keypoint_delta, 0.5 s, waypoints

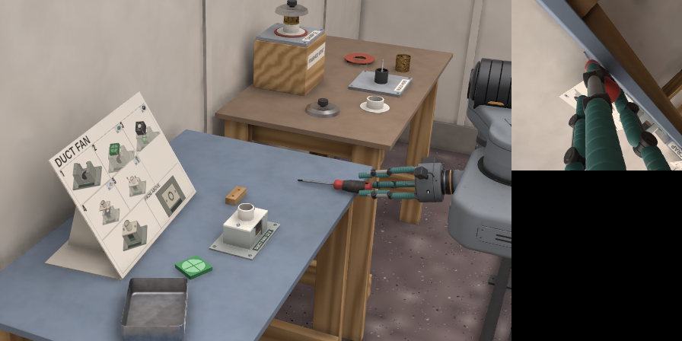R 304 945 1790, -93 21 30, 20 98 -6, 37. Base. Camera 1792, 1 45 89, 100 -2 0

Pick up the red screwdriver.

R500500500497484501503516499 B500500500
